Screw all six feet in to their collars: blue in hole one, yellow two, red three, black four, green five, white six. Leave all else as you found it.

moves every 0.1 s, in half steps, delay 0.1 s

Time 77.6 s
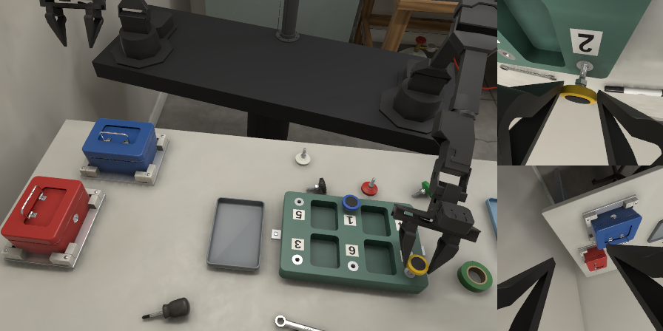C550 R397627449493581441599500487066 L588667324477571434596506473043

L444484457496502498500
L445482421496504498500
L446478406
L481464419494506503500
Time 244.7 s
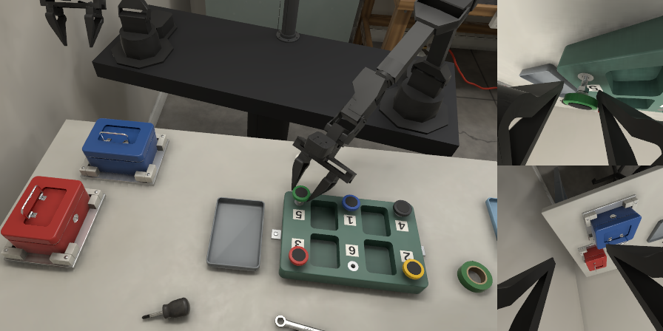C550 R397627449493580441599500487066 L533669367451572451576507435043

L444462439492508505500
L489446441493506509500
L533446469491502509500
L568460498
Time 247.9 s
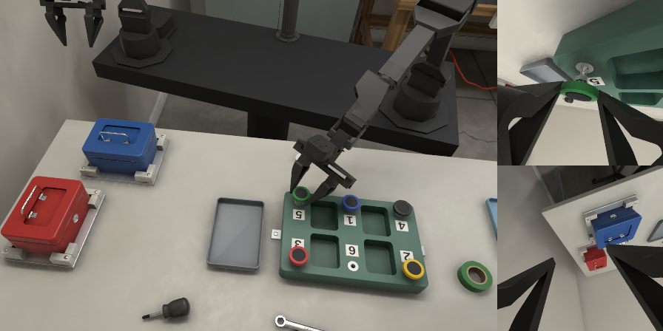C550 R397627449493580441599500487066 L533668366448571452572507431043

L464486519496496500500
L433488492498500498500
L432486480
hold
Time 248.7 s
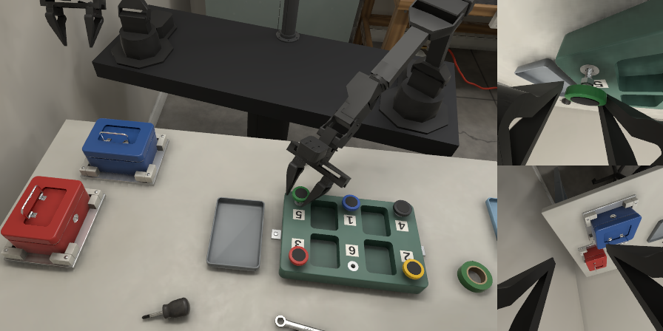C550 R397627449493580441599500487066 L530670364452572450576505435043

hold
L448484499498508504500
L434478476
L456460454495508507500
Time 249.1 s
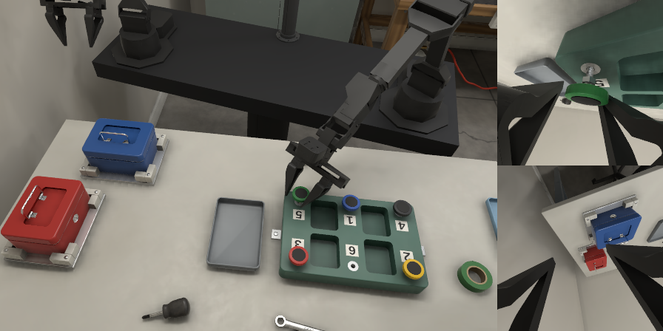C550 R397627449493580441599500487066 L529670363452572450575504434044

L495440448493504511500
L538444473
L572462500
L577464535
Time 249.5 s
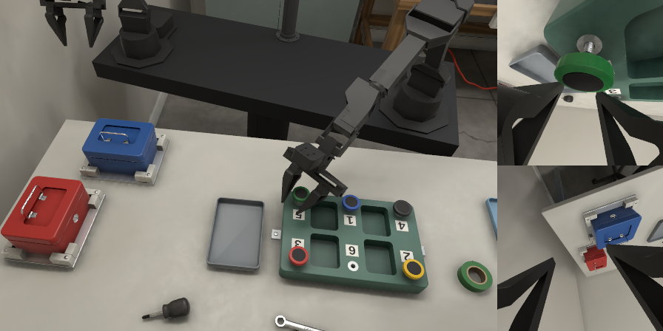C550 R397627449493580441599500487066 L528669358450572451573504431042

L573466556
L547472554
L506478548494496503500
L463488517496496500500
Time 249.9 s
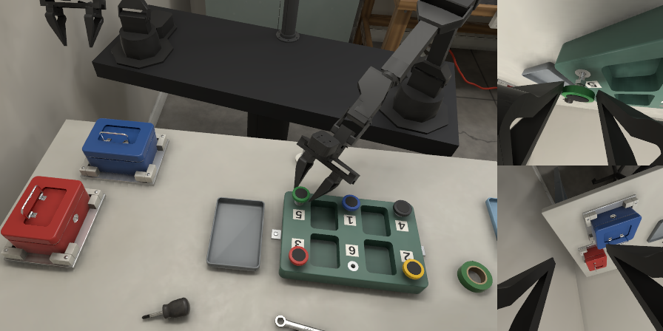C550 R397627449493580441599500487066 L535668368449571451573506432042

L431488486498500500500
L416488455
L411482442496508500500
L444464439494508505500
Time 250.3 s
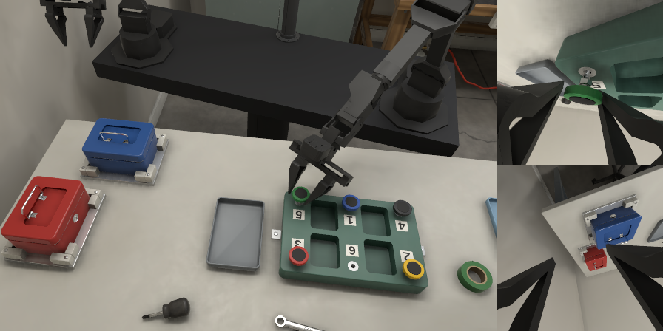C550 R397627449493580441599500487066 L530670364452572450576505435043

L491444441493506509500
L535446467
L568462498
L573468536
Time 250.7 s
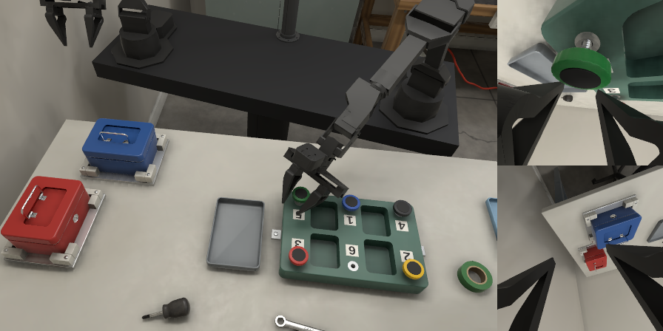C550 R397627449493580441599500487066 L528669357450571452573505432042

L569470558
L543482560
L506486550494498499500
L466494519498498498500
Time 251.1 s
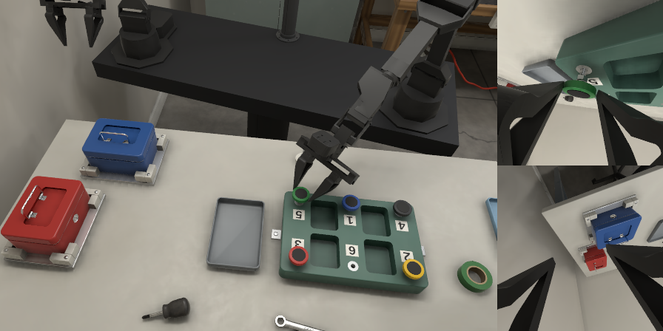C550 R397627449493580441599500487066 L534668367448570451573507432042

L435492490498500498500
L418492461
L415486447496506500500
L447468442494508505500
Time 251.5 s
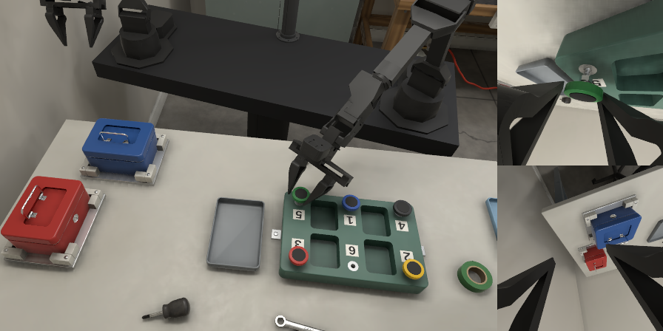C550 R397627449493580441599500487066 L530669363451571450575505434043

L491448443493506507500
L537448467
L568462498
L575468536
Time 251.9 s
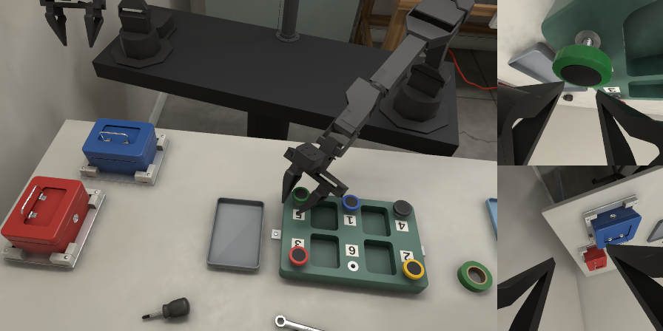C550 R397627449493580441599500487066 L528668357450571451573504431041

L570468560
L546480562
L511484551496496500500
L468492523498498498500
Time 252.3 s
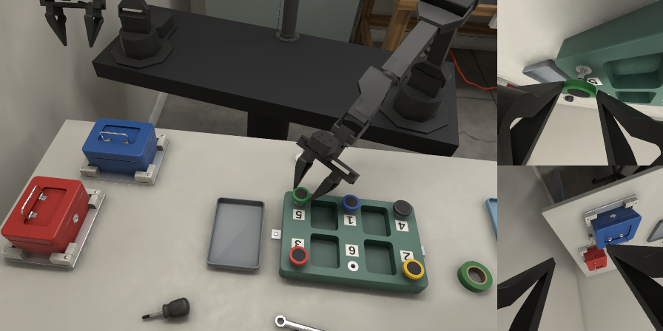C550 R397627449493580441599500487066 L535668367448570451573506432042

L433490494498500500500
L415488465498504498500
L411482450496506500500
L445464445494508505500
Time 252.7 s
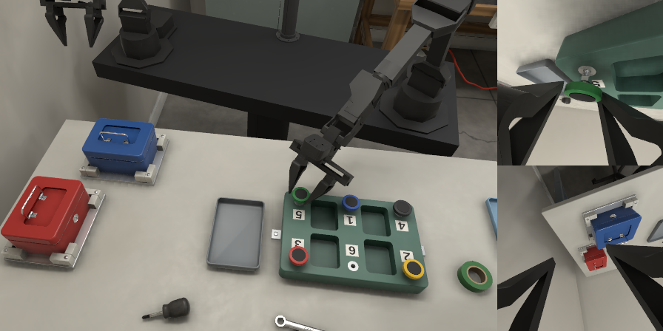C550 R397627449493580441599500487066 L530669364452572450576505435043

L489444447493506509500
L536446471
L570462500
L575468536
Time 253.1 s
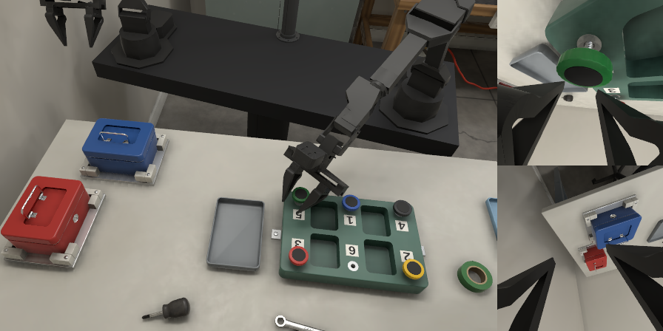C550 R397627449493580441599500487066 L528668358450572451573505432041

L569468556492500505500
L543476554
L504482546494496501500
L464490519498496500500
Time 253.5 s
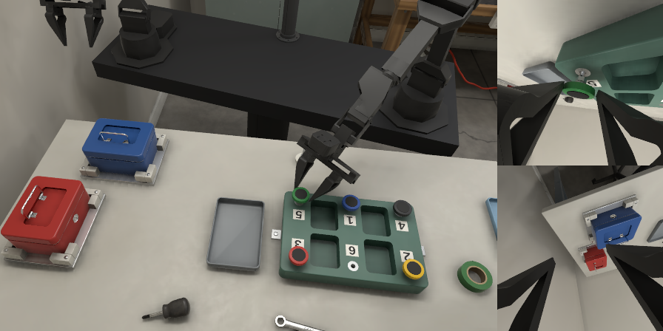C550 R397627449493580441599500487066 L535668367449571451573506432042

L435488496498500500500
L434488486
L439488495
hold
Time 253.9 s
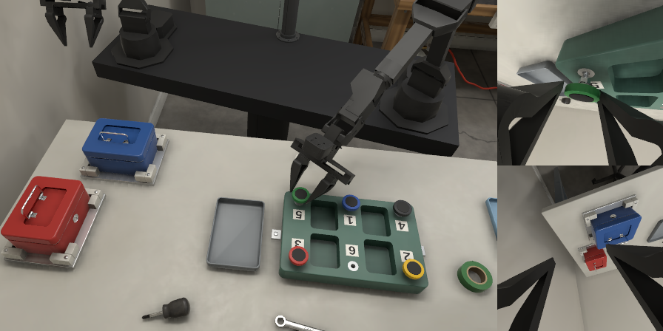C550 R397627449493580441599500487066 L532669365452572450576505435043

L461488517
hold
hold
hold
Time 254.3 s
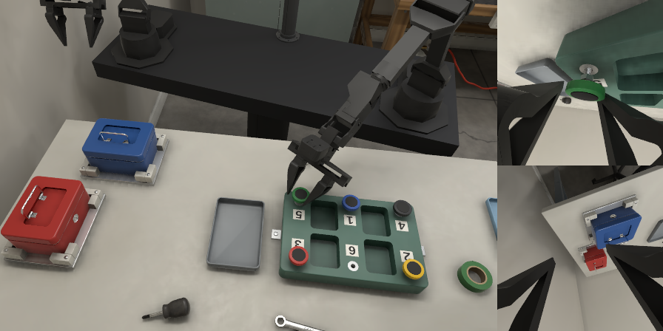C550 R397627449493580441599500487066 L531669364452572450575504434043

L450486500
L438482477498508504500
L456466456497508506500
L493450446495506508500
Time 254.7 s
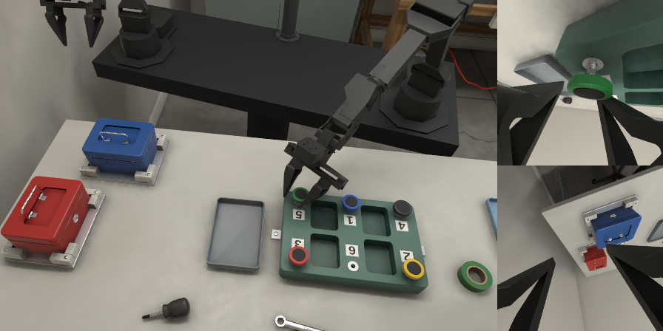C550 R397627449493580441599500487066 L527669362451572450574504433043

L537450469493500509500
L570464496
L575470534
L569468556
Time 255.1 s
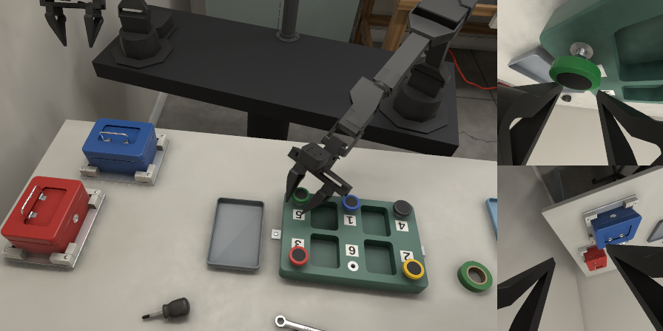C550 R397627449493580441599500487066 L530668360449570451573506432044

L545478556494500501500
L506484548496498500500
L464492519498498500500
L431492490498500500500
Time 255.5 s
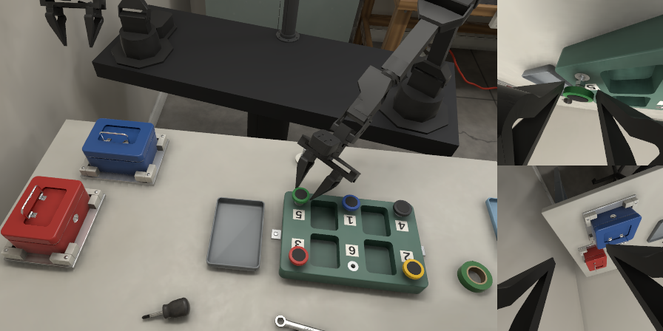C550 R397627449493580441599500487066 L535669369450571451574506433042

L416490461
L413486449
L447468444494508503500
L491450445495506507500
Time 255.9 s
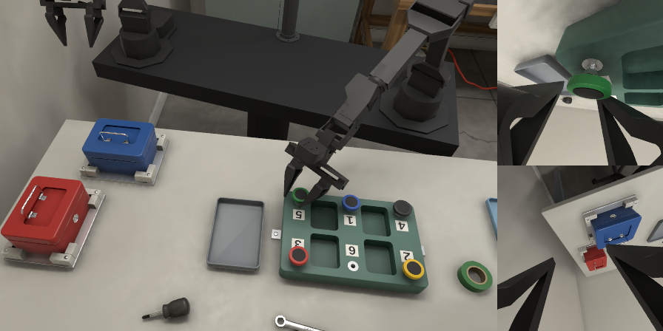C550 R397627449493580441599500487066 L527669362451572450575505434042

L535450469493502507500
L566462496
L571468536
L567468558
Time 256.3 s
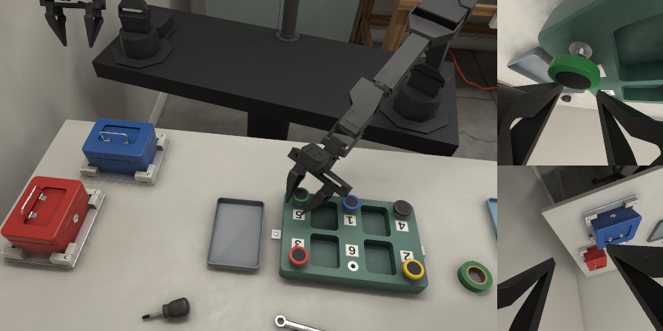C550 R397627449493580441599500487066 L530668359449571451573506432043

L545478560494500501500
L508484549496498500500
L466492521498498500500
L433490490498500502500
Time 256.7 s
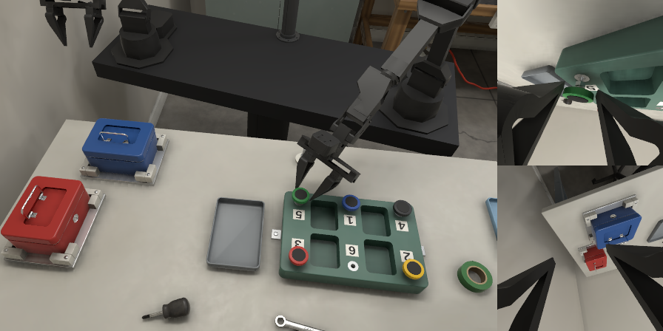C550 R397627449493580441599500487066 L535670369450571451574506433042

L416488461496504500500
L415484447
L449468444494506505500
L493450446493506507500
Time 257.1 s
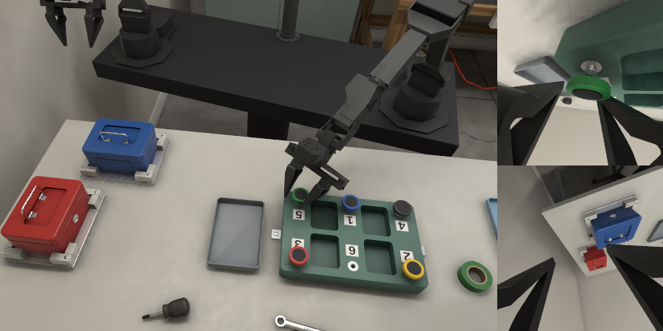C550 R397627449493580441599500487066 L528670362451572450575504434042

L538450471493502509500
L566462498
L571466534
L571470554
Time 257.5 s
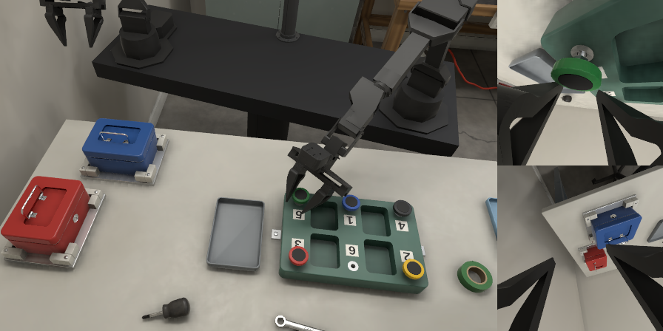C550 R397627449493580441599500487066 L530668360448571451573506432044

L545476554
L506482548494496501500
L464490521498498500500
L433488492498502500500
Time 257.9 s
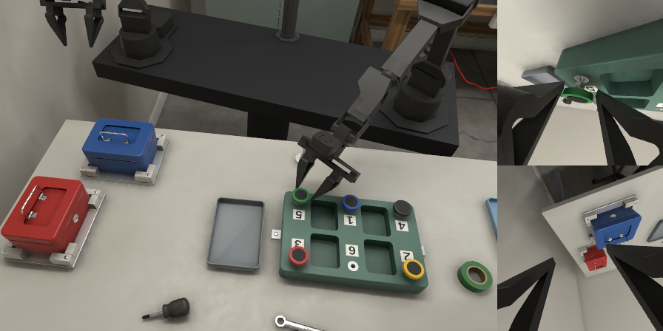C550 R397627449493580441599500487066 L535670369450571451574506434042

L418486461
L415482447496506500500
L447468440494506503500
L491452441493506507500
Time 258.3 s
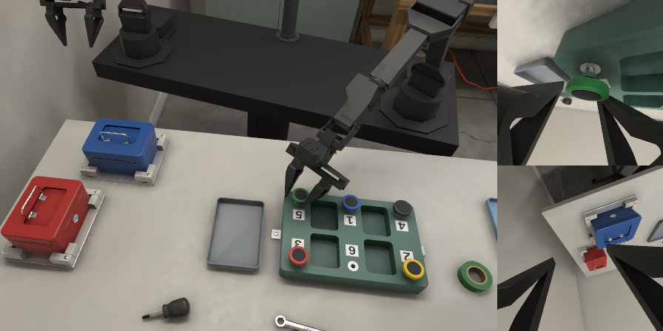C550 R397627449493580441599500487066 L528670362452572450575505434042

L535452467
L568464496495498508500
L573468534
L571470554
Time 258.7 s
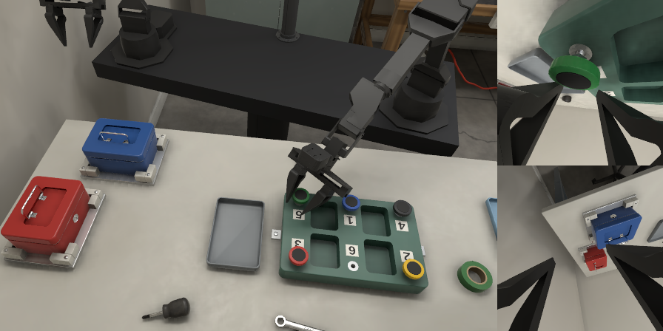C550 R397627449493580441599500487066 L530669360448570451573506432044

L547476554
L508480545494496501500
L468488519498498500500
L437488493498502500500
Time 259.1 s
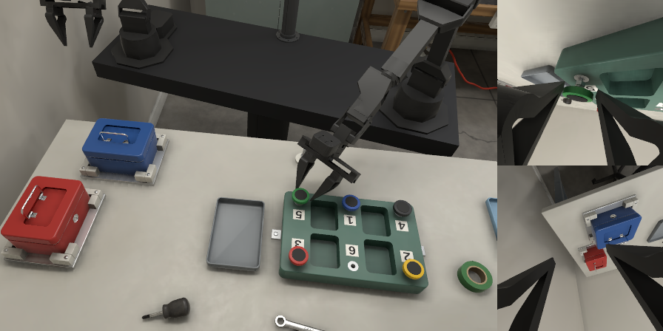C550 R397627449493580441599500487066 L535670369450571451574507434041

L436488484498504500500
hold
hold
hold
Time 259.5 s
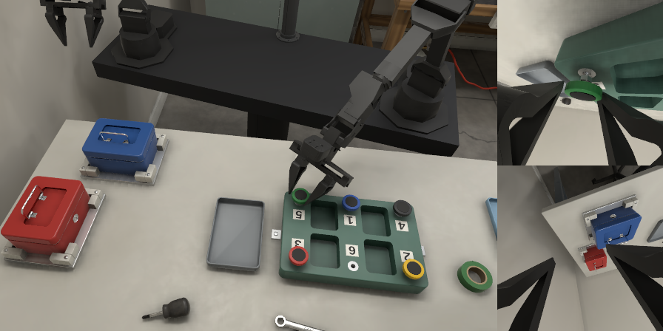C550 R397627449493580441599500487066 L531670365451572450575505434043

hold
hold
L449486496
L440482475498506502500
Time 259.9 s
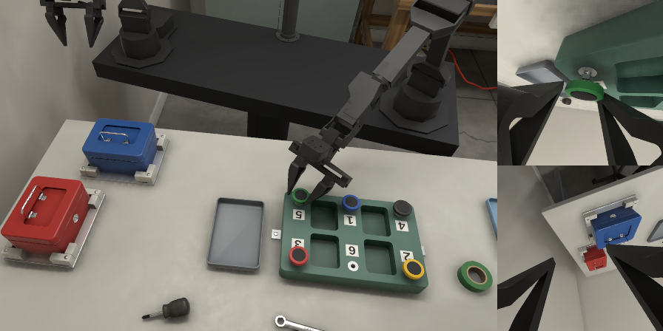C550 R397627449493580441599500487066 L531670364451572450575505434043

L458470454494506505500
L497456446
L539454466493502509500
L568462496
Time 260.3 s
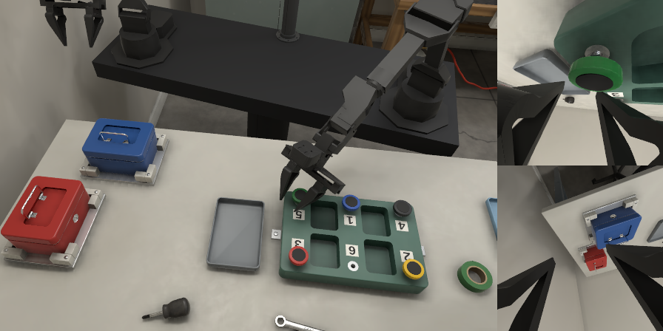C550 R397627449493580441599500487066 L527669359450572451572504431041

L573464534
L571466556
L547472556
L506476548
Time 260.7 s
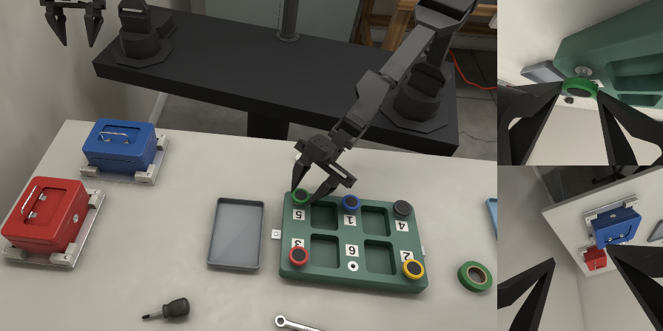C550 R397627449493580441599500487066 L534669366448571452572506431043

L464484519496496500500
L431486490498502500500
L420486459
L417482443494508501500
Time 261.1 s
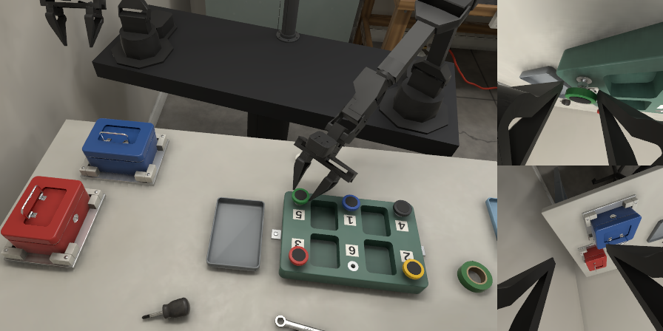C550 R397627449493580441599500487066 L533670367452572450576506435044

L449472440494506505500
L493460442495504507500
L535456467493502509500
L566462494
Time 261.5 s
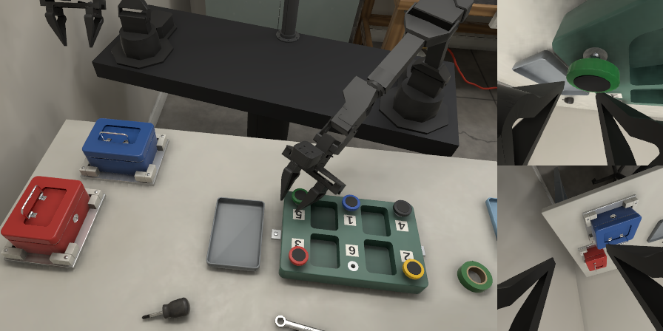C550 R397627449493580441599500487066 L527669359450572451573504432041

L571464532
L573466552
L549472554
L510474545
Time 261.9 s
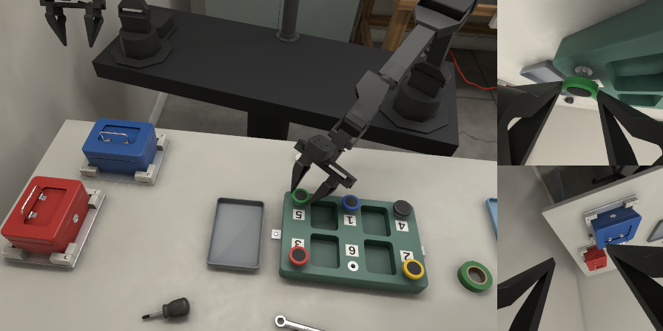C550 R397627449493580441599500487066 L534669366448571452572506431044

L467484517496496500500
L433490488498500500500
L420488459
L415486447496508500500
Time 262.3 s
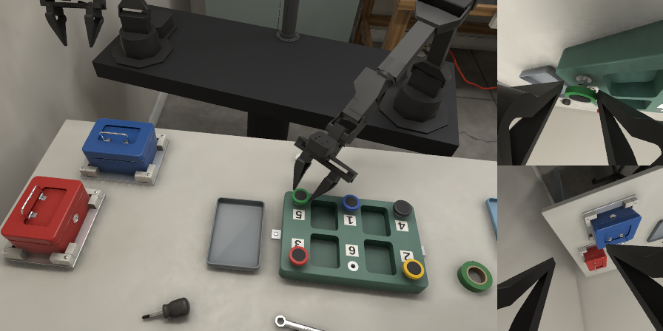C550 R397627449493580441599500487066 L533670367451572450576506435043

L449476446494508503500
L491466449494506505500
L536460471495502507500
L566462494495498508500
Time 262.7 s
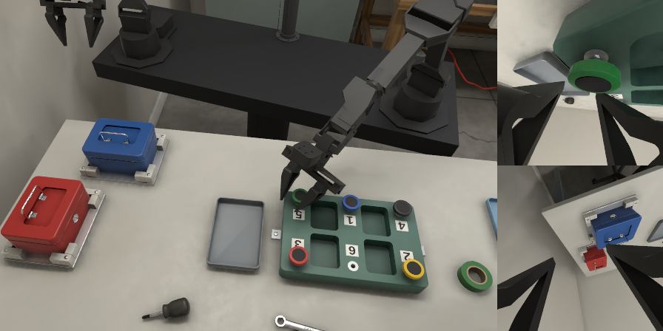C550 R397627449493580441599500487066 L527669360450572451573504431041

L573462530
L573462550
L545464550
L504468546
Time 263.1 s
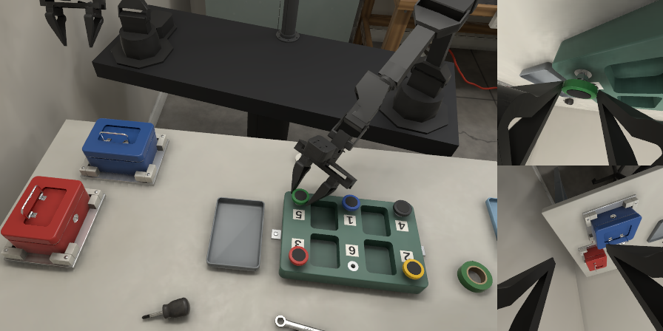C550 R397627449493580441599500487066 L534670366448571453572506431043

L462480519494496503500
L431486492496500500500
L416486463
L413484449496508500500
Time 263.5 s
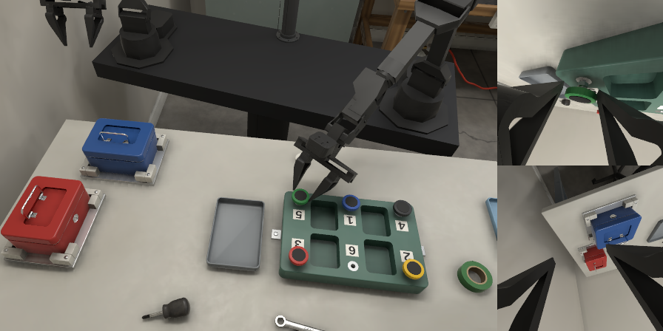C550 R397627449493580441599500487066 L533670367452572450576506435044

L447478446496508502500
L491470449496508504500
L534462471495502508500
L564458494493498509500
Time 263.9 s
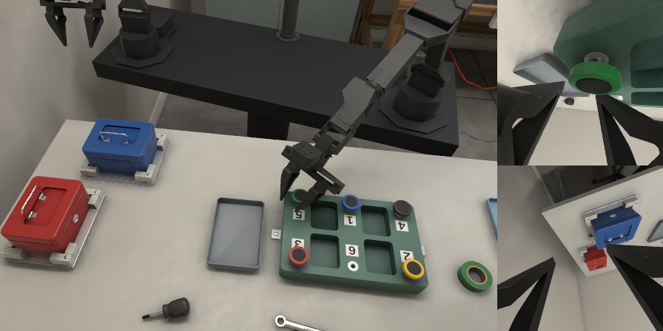C550 R397627449493580441599500487066 L527670360450572452572504431041

L569458530
L572458548
L543458550
L504462544492496505500
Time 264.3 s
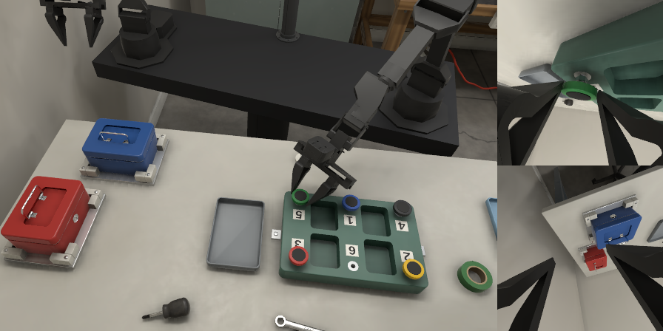C550 R397627449493580441599500487066 L534670366449572452572506431043

L463472517496496504500
L435482494496500502500
L436484484496504502500
L441484491
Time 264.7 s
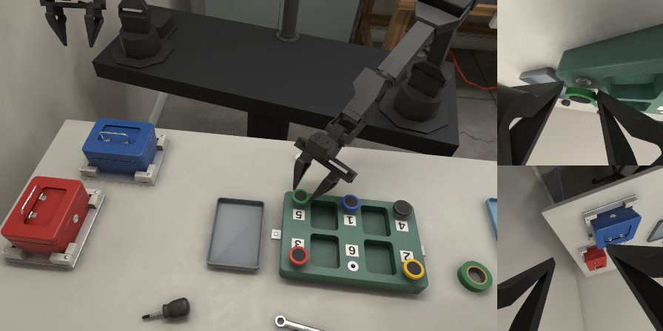C550 R397627449493580441599500487066 L534671367452572450576506435043

hold
L461484513498506504500
hold
hold
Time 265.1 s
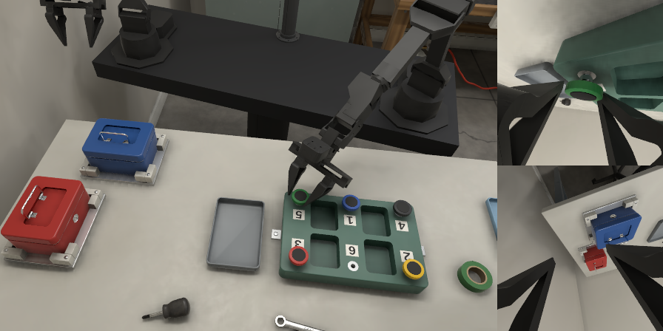C550 R397627449493580441599500487066 L531671365452572450575505434043

hold
hold
L450482500498506504500
L438478481
